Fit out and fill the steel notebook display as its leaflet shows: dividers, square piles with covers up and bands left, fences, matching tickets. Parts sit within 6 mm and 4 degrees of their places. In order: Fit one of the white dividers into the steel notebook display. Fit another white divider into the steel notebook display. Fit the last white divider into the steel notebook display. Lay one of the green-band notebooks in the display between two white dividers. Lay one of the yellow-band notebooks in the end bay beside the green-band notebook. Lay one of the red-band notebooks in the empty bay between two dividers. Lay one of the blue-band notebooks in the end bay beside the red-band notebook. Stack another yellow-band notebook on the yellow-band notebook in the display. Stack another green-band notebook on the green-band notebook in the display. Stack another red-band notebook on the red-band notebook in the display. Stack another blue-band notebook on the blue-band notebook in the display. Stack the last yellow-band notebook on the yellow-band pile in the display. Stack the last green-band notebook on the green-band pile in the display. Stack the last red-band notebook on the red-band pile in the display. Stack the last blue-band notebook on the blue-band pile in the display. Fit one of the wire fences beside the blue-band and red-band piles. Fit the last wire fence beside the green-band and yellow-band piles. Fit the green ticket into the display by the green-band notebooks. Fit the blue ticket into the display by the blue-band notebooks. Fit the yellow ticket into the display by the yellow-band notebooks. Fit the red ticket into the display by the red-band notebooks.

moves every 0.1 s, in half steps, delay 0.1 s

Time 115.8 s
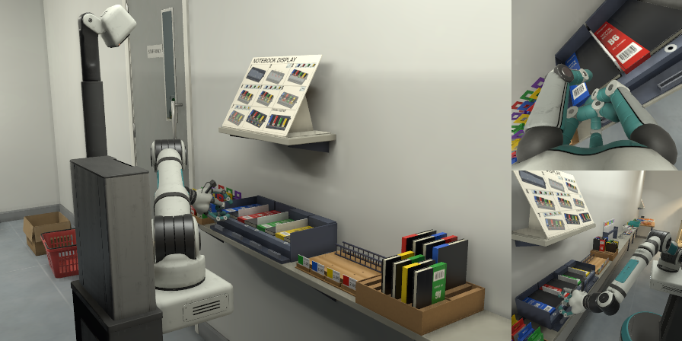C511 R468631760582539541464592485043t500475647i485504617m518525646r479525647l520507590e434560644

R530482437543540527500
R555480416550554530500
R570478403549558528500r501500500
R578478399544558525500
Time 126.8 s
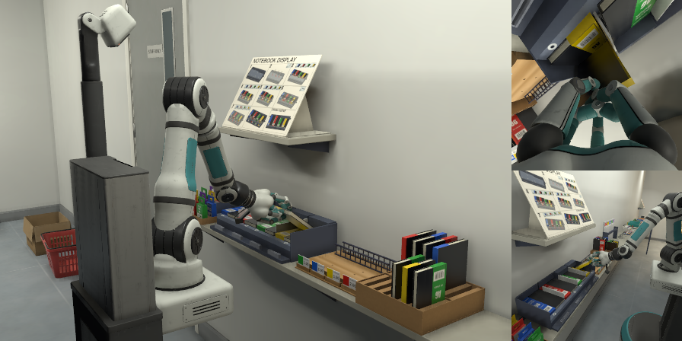C511 R521620688573546550541411522018t500495645i485504617m512519645r489520645l520507590e457515591

R481550485503500495500
R484550488503500495500
R489548491503500497500
R494540493501500498500
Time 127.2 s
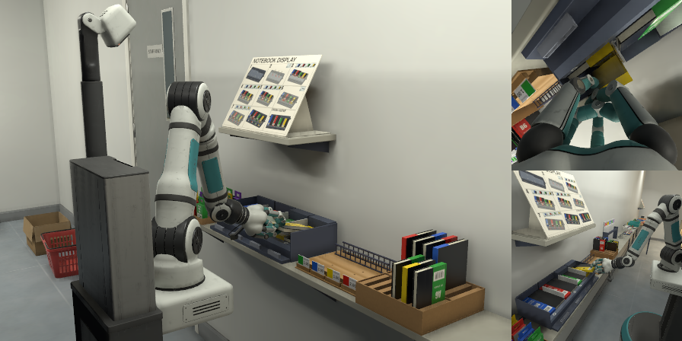C511 R517631686575542551537409520016t500492647i485504617m510517644r491518644l520507590e457518600

R496532495501500498500
R499518496
hold
hold
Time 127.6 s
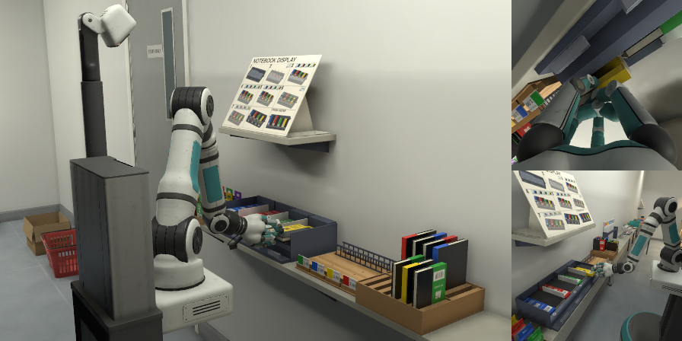C511 R516636685576538552534408518017t500491648i485504617m510518644r492519644l520507590e458521608

Rt500504497m503503499r497504499
Rt500487503m505505499r494505499
R501500498r493504499
Rt500487502m506505499r493505500
Rt500487501m504504502r496504502
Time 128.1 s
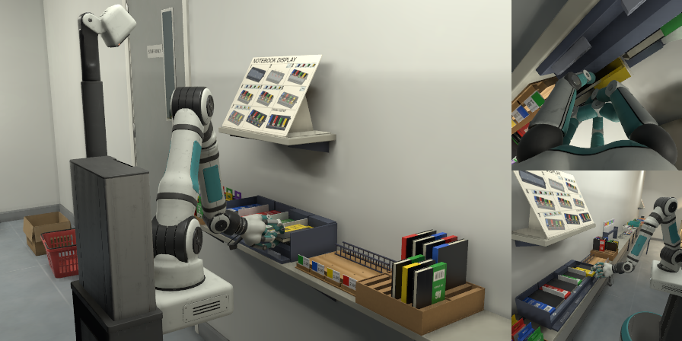C511 R516637685576540552535408519032t500481650i485504617m514522643r487522642l520507590e458521607

Rt500487501m502502503r498501503
Rt500495499m500499502r500498502
Rt500503497m500499502r500498502
Rt500506496m500499501
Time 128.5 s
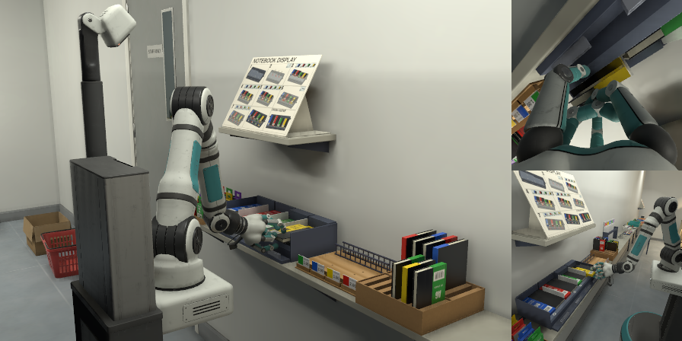C511 R516637685576540551535408519043t500470650i485504617m517524645r484524645l520507590e458521607

hold
Rt500502499
Rm500499500
R497498497
R484500486
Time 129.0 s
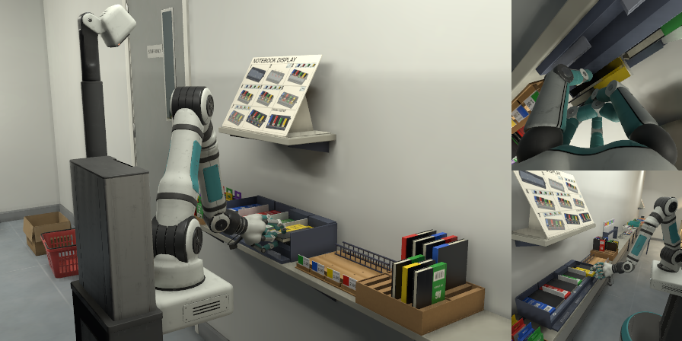C511 R516637685576540551535408519039t500475647i485504617m517523646r484523646l520507590e458521607

R470500475
R471488479
R484474488
R499466498
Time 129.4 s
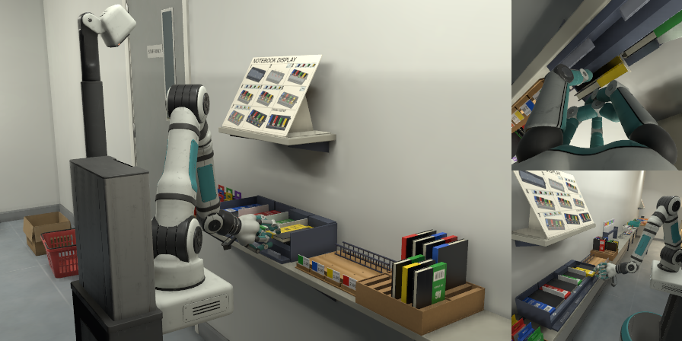C511 R511635682576540552535408519038t500475647i485504617m517523646r484523646l520507590e456520605

R512468505
R525480514
R533492520
R536500523
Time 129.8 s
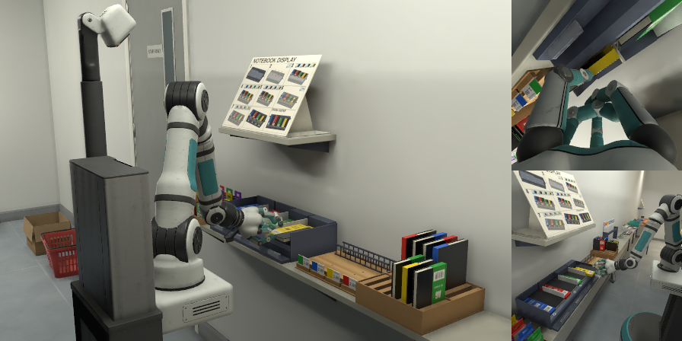C511 R513630683576540551535408519039t500475647i485504617m517523646r484523646l520507590e456518600

R536498523t500502499
R530498517t500503498
R520498511t500504497
R509498504
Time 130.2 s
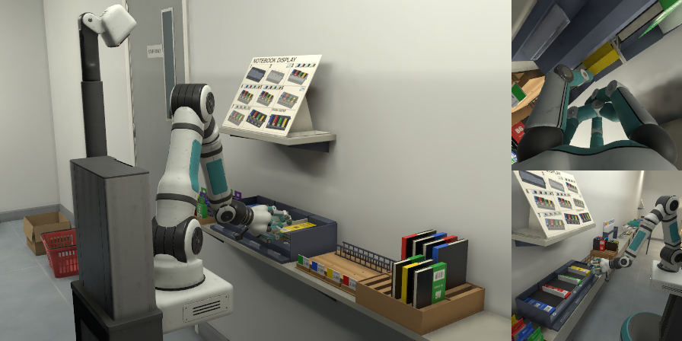C511 R521630689576540551535408519037t500477646i485504617m517523646r484523646l520507590e459519603

hold
Rt500501500
R502498499t500499502
R499496496t500498503
R481486485t500497503
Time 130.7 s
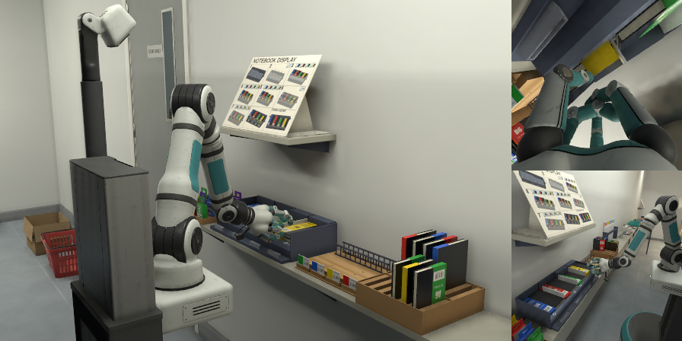C511 R522630689576540551536409519037t500478645i485504617m517523646r484523646l520507590e460520603

R462478469501504502500t500496503
R469476457500514506500t500499500
R492478448497526513500
R524482429497540518500
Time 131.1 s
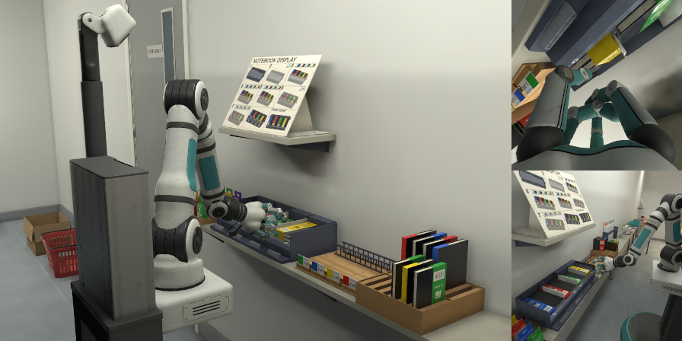C511 R516626682578543546540410517039t500475648i485504617m517523646r484523646l520507590e456516597

R548482414495548520500
R567482406495550518500
R575482406495550518500
R580484409495550518500
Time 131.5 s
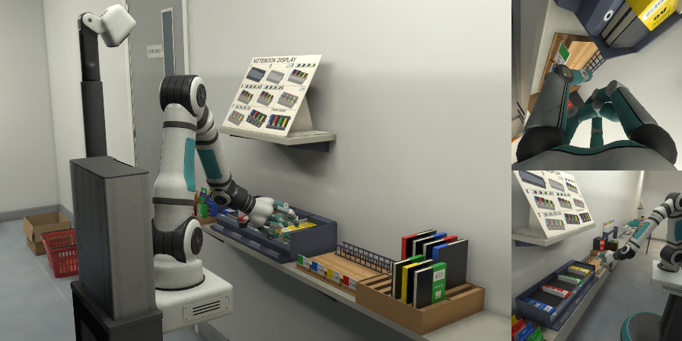C511 R528623663582555516556417503039t500475647i485504617m517523646r484523646l520507590e455514587

R583482410497548518500
R585482412499546517500
R585480412499544517500
R585480410499544517500
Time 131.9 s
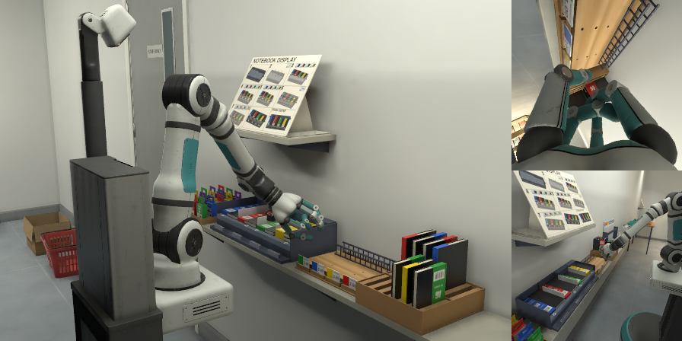C511 R545620643574566488564425483039t500475647i485504617m517523646r484523646l520507590e459513583

R582480408501542518500
R582480408503538518500
R582480406505538517500
R579480405507536517500
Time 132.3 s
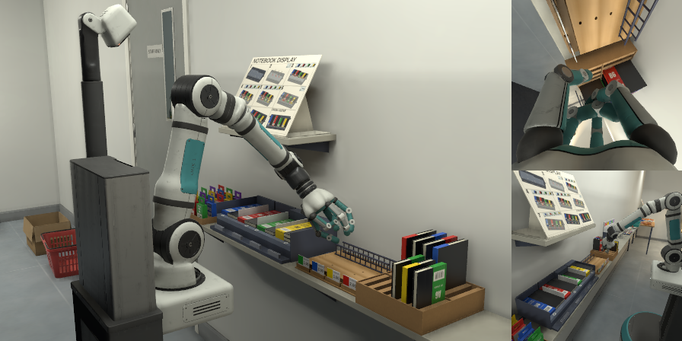C511 R563616622557576469566435462039t500475647i485504617m517523646r484523646l520507590e464514582

R577480404509534516500
R577478404511532516500
R576480402513530515500
R574480400515528515500
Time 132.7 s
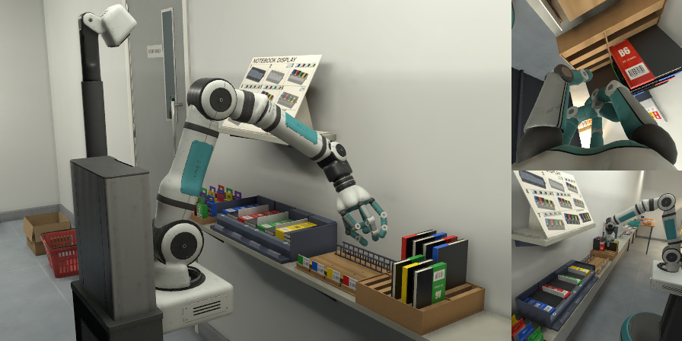C511 R580612602537585463561448441039t500475647i485504617m517523646r484523646l520507590e474516581

R570480401514526513500
R558482411515522508500
R546486427512516507500
R526490459507510502500
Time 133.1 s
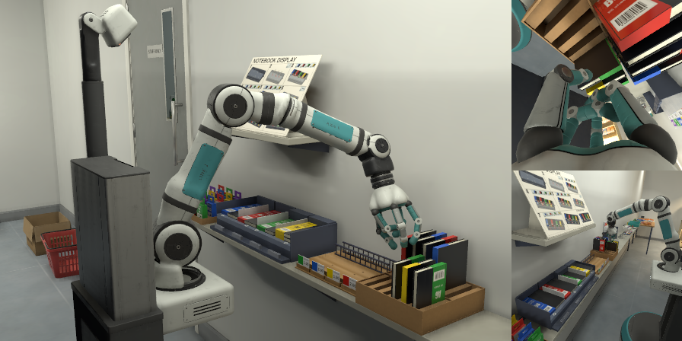C511 R593609583524591467554460426039t500475647i485504617m517523646r484523646l520507590e485519577

R507496488
hold
hold
hold
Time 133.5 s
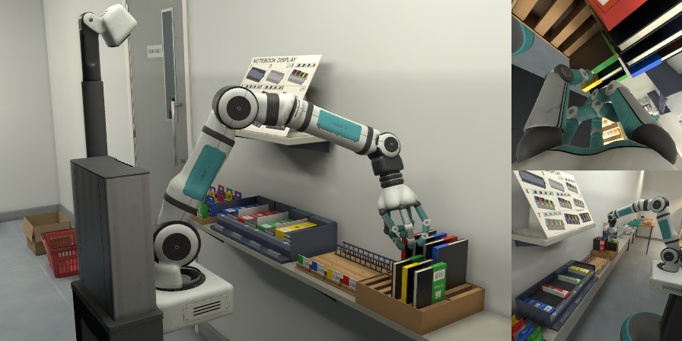C511 R596608578521593469551463423039t500475647i485504617m517523646r484523646l520507590e488520576

hold
R498500499
R496500501
hold
hold
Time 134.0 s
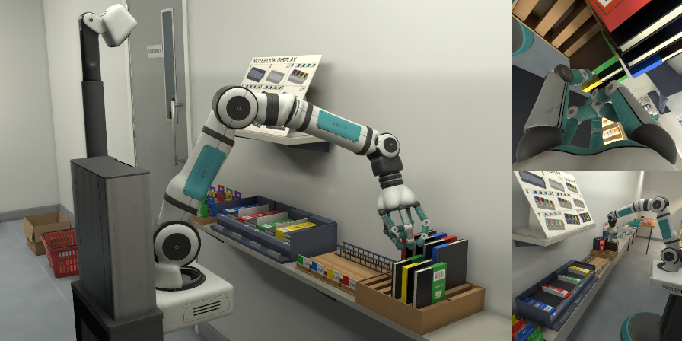C511 R596608579521593469551462423039t500475647i485504617m517523646r484523646l520507590e487520576

hold
R499514496
R497530497
R497534497
R498530499
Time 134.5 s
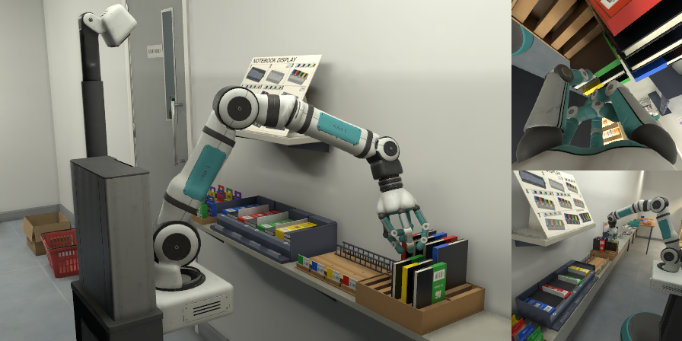C511 R595612578521593469551462423039t500475647i485504617m517523646r484523646l520507590e488520576

R499528498
R499526498
R498526499
R498526499
